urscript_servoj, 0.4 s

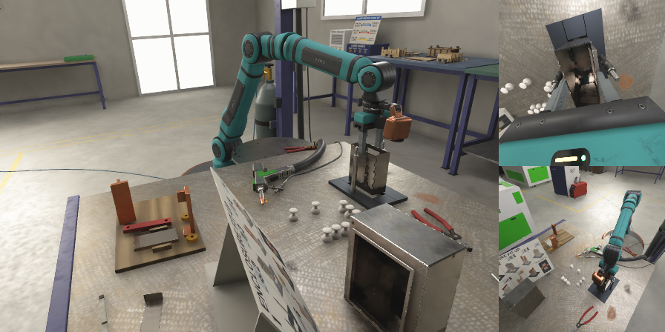R joints -22 25 76 0 78 15, 849 313 161, 0 0 -100, -11 99 0, 54. Camera 1716 -324 562, -88 24 -40, 28 96 -5
servoj([-0.3794, 0.4444, 1.3310, -0.0026, 1.3568, 0.2695])
rq_move(131)

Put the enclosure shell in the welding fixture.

servoj([-0.3808, 0.4449, 1.3421, -0.0030, 1.3465, 0.2624])
rq_move(154)
